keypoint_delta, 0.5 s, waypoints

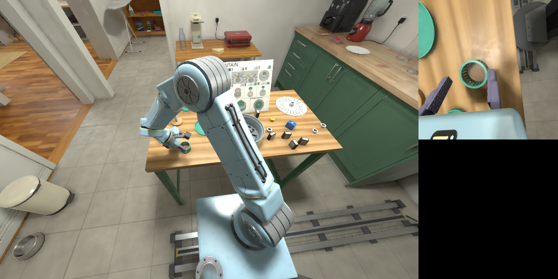R -127 570 379, 50 86 7, 13 1 -99, 70. Base. Camera 1491, 0 80 60, 100 0 0

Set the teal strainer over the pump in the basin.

R502534503499500500499500500
